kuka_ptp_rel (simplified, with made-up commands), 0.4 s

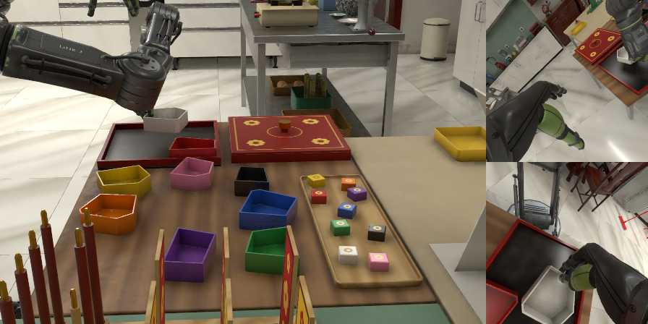R joints 68 17 -63 84 88 -102 -77, 448 -45 81, 21 -17 -96, -75 61 -27, 0, tips 16 39 125, 23 53 126, 6 53 125, -10 42 56, -22 42 51. L joints 75 57 -42 100 85 -89 3, 500 276 275, 0 0 -100, -82 57 0, 96, tips 15 12 123, 21 -106 124, 4 -106 125, -13 -107 122, -28 -104 102. Torso joints 325. Base. Camera -78 -1327 495, 49 79 -37, 85 -53 -1

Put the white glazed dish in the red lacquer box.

R: PTP_REL {A1 -0.35, A2 0.82, A3 0.20, A4 1.48, A5 -0.26, A6 0.43, A7 0.81}
R: SET_middle({middle_x 0.1, middle_y 1.3, middle_z 0.6})
